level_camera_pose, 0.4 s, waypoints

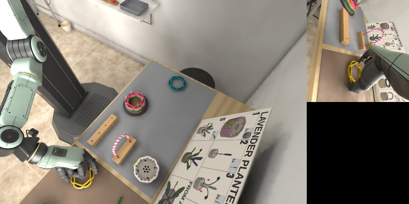R -276 682 102, 12 89 -44, 97 -2 24, 56, tips 18 4 149, 19 106 151, 8 52 80, -13 50 71. Camera 700, -2 86 51, 100 2 0
R431671276512589456597498524056t500500500i500500500m500500500r500500500

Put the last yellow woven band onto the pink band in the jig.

R431662276513589456597498524041t501505500i500497500m500501498r500500499
